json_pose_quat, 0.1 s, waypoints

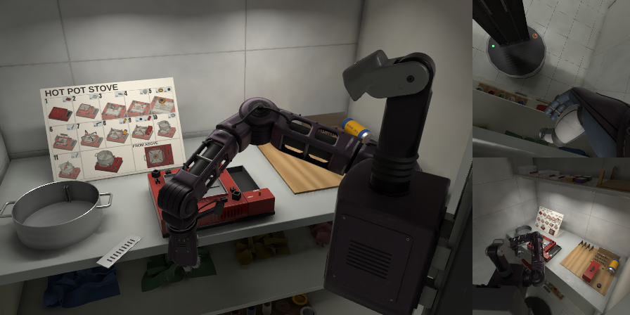R 424 62 23, 34 -66 -67, -31 59 -74, 22, tips 13 22 105, 20 56 105, 5 56 105, -8 34 56, -18 33 50. Base. Camera -28 599 643, 47 -75 -47, -84 -54 1
{"arm": {"position": [0.424, 0.062, 0.023], "rotation": [0.096, -0.220, 0.887, -0.395], "gripper": 0.022, "thumb": [0.013, 0.022, 0.105], "index": [0.020, 0.056, 0.105], "middle": [0.005, 0.056, 0.105], "ring": [-0.008, 0.034, 0.056], "little": [-0.018, 0.033, 0.050]}, "base": [0.000, 0.000, 0.000]}

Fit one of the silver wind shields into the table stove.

{"arm": {"position": [0.434, 0.071, 0.020], "rotation": [0.162, -0.312, 0.830, -0.432], "gripper": 0.021, "index": [0.020, 0.057, 0.106], "little": [-0.018, 0.033, 0.051]}, "base": [0.000, 0.000, 0.001]}
